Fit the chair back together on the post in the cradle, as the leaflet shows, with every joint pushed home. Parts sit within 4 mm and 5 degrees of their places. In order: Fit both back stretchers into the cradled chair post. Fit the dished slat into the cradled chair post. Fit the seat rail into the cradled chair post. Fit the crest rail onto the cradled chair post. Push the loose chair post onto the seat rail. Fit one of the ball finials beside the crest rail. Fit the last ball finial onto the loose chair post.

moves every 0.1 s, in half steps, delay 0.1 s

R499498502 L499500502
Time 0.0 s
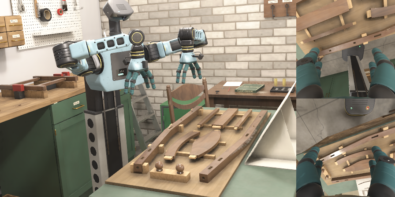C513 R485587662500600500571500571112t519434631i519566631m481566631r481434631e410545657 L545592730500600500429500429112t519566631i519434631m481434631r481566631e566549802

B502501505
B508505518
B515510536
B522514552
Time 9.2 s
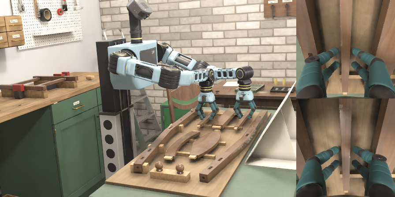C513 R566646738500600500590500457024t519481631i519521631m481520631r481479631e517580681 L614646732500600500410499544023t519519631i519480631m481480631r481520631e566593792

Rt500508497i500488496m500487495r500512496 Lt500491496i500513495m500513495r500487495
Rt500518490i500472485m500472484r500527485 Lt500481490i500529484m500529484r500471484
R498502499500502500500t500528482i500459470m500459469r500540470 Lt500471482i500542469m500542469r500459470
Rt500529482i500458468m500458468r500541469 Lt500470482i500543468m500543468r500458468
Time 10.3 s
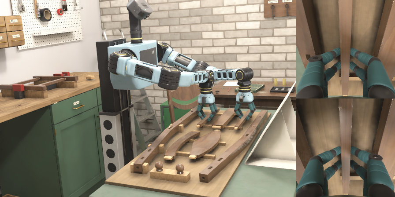C513 R566646738500600500590500456013t519486630i519515631m481515631r481486630e517581681 L614646732500600500410500544013t519514630i519485631m481485630r481514630e566593792

R496434494501500496500 L497436501498498499500
R490424481505500491500 L500426500495494496500
R483426466511502487500 L501430496491490495500
R478434442518504477500 L504442495485484490500
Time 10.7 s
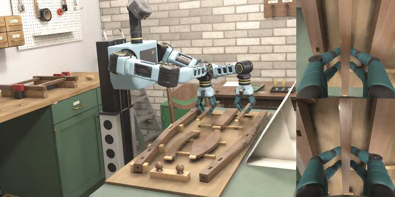C513 R566636736503600502590498456013t519486630i519515631m481515631r481486630e516577678 L614636732501600498409502542013t519514630i519485631m481485630r481514630e567592793

R472444423523506468500e404486394 L505452491479478488500
R472450412528510462500 L505460491475474486500
R475452411529512458500 L506464490474472485500e504518534
R480454413531514454500 L506466490471472482500
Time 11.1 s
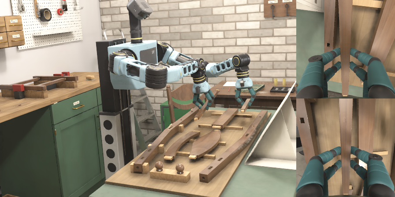C513 R563627724522597515587488451013t519486630i519515631m481515631r481486630e502575662 L616628730509599488405512530013t519514630i519485631m481485630r481514630e568593797

R488454416532514452500 L505464491469472481500
R498454422532516452500 L505464493467470481500
R507454428530518451500 L502464494467470481500
R515456433530520450500 L499466497464470482500
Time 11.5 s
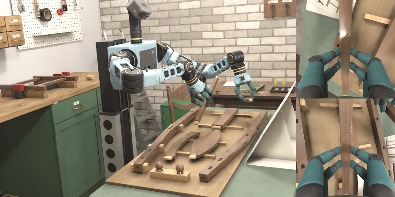C513 R562619711548583528577475441013t519486630i519515631m481515631r481486630e478575649 L617623728523594473404526510013t519514630i519485631m481485630r481514630e568598804

R521458440529522449500 L497466497464470482500
R529460447529522449500 L494466500462470481500
R533462453528522451500 L492468499460470480500
R537468461526522454500t500527484i500459468 L489472500460470480500
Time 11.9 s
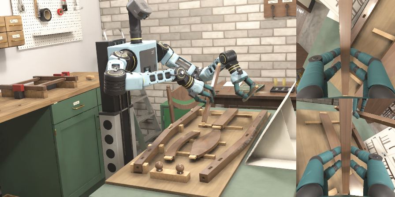C513 R565612701570563532562467429013t519486630i519515631m481515631r481486630e460575646 L617617727536585462407535490013t519514630i519485631m481485630r481514630e566604809

R538472468525522458500 L489474502462472483500
R537476476523522464500 L488474504465476484500
R537480482519520467500 L487476506467478485500
R537482489518520471500 L484478507467478485500
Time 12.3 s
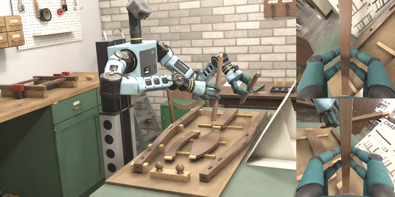C513 R573606695588537529542466416013t519486630i519515631m481515631r481486630e455578647 L616612726553569451415540464013t519514630i519485631m481485630r481514630e561611814

R538484491518522471500 L484480509463476485500
R540484492520528471500 L480480512459476484500
R541486494520532471500e519614550 L476480512455474483500
R539486500522538472500e524626570 L471478514453472482500
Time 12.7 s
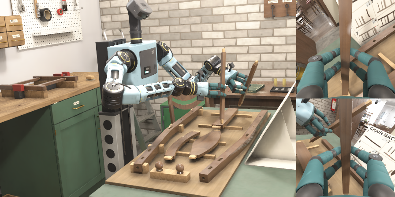C513 R580603693596519521526469409013t519486630i519515630m481515631r481486630e456589650 L614608728565553446425537445013t519514630i519485631m481485630r481514630e554617818

R537488504524542473500 L468480516450472480500
R530492512525546475500 L467480519449472482500
R522496515525550480500 L466482521449474482500
R511500521525554486500e535614642 L466484521451474483500t500473485i500542468m500542468
